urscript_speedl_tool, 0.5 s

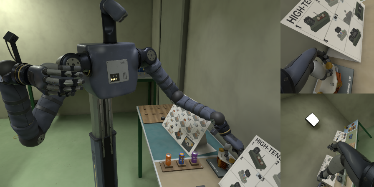R -175 109 518, 94 4 33, 33 1 -94, 96, tips 15 -12 123, 21 106 124, 4 106 125, -13 107 122, -28 104 102. L 470 627 806, 0 100 0, -78 -1 63, 25, tips 16 -26 124, 23 -66 125, 6 -66 125, -10 -40 59, -22 -40 54. Base. Camera 711, 0 32 95, 100 0 0

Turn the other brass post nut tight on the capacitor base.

speedl(in_tool([0.000, 0.000, 0.000, 0.00, 0.00, 0.00]), a=5) # right
rq_move(0) # right
set_thumb([0.000, 0.000, 0.000]) # right
set_index([0.000, 0.000, 0.000]) # right
set_middle([0.000, 0.000, 0.000]) # right
set_ring([0.000, 0.000, 0.000]) # right
set_little([0.000, 0.000, 0.000]) # right
speedl(in_tool([-0.002, 0.000, 0.001, 0.00, 0.00, -2.04]), a=5) # left
rq_move(191) # left
set_thumb([-0.002, -0.004, 0.000]) # left
set_index([0.000, 0.000, 0.000]) # left
set_middle([0.000, 0.001, 0.000]) # left
set_ring([0.000, 0.001, 0.016]) # left
set_little([-0.001, 0.002, 0.012]) # left
set_base([0.000, 0.000, 0.000])
